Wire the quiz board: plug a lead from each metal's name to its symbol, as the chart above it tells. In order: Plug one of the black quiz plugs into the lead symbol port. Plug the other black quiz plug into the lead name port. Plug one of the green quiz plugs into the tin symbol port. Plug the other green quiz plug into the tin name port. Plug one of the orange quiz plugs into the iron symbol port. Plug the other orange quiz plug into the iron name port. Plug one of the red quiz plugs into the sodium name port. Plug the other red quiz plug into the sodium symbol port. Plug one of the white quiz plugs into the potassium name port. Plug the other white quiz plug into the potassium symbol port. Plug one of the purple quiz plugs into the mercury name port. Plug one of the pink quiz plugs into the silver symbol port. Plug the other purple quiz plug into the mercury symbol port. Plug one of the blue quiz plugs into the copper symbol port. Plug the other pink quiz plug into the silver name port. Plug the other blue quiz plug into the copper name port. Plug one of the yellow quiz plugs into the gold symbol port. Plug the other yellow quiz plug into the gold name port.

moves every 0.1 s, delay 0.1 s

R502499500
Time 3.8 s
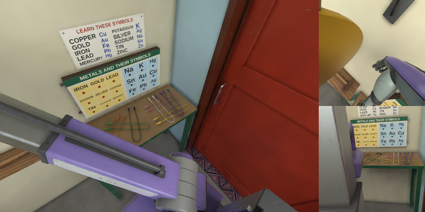C548 R338582330500600500431500573093t515490622i521603619m504605623r487605619l472601598e381544308

Rm500499500
Ri498500500m500485501r500493502l500498501
Ri496500500m500461494r500464501l501481507
Ri495500500m501442477r501441485l504457503
Rm502447465r503437465l509439482
Rm502468470r505459461l509450468
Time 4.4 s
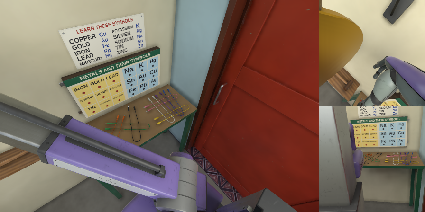C548 R338582330500600500431500573071t515490622i517603619m505549605r488549609l475561603e381544308

Ri499500500r503482470l507472469
Rm501496493r501497490
Rm500499497r500499493l502498494
R504502502500501500500t500504500i500497501l501499497
R509507504500503500500t500507500i500494502
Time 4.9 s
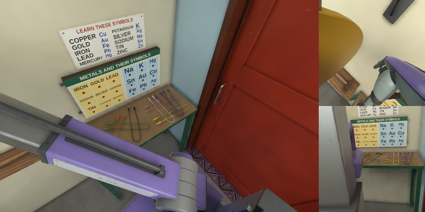C548 R338582330500600500431500573064t515491622i516603619m506536587r491532580l482533571e382544308

R515513505500506500500t500510500i499491503
R519518506500511500500t500511500i499490503
R522521507500515500500t500511496i499489497
R524524509500518500500t500512489i500489491
R526525509499520500500t500510487i501489486
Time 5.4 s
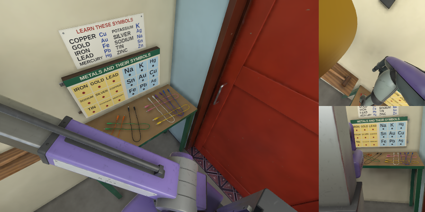C548 R346591333500600500447500585039t515508618i515587619m506536587r491532578l482532570e387552307

R527527510499521499500t501509488i502490486
R529529510500521499500t501508492i502490491
R531532511500521499500t501509495i501490496
R533534512500521500500t501510497i501491499
R535536513500522500500t501508498i500495500
